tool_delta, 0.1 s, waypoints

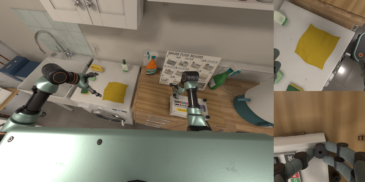R 312 662 335, 0 100 0, 24 0 97, 13, tips 0 -16 145, 12 17 146, -12 12 145. L -259 503 327, 33 88 34, 29 25 -92, 126, tips 0 75 145, 12 -74 147, -12 -74 147. Base. Camera 760, 0 87 49, 100 0 0

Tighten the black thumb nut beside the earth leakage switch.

R501499500500500558487t500515494i500486495m500493498 L500500500500500500500 B500500500
